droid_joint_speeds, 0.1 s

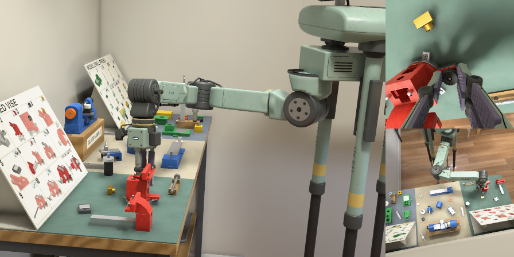R joints 44 87 -80 103 -86 93 93, 720 99 844, 0 14 -99, -54 -83 -12, 24. Torso joints 617. Base. Camera 836 1540 1355, -17 -96 -24, -99 16 4

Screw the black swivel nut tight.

[0.01, 0.07, -0.06, -0.01, 0.07, -0.07, 2.07, 0.82, 0.000, 0.000, 0.000, 0.00]
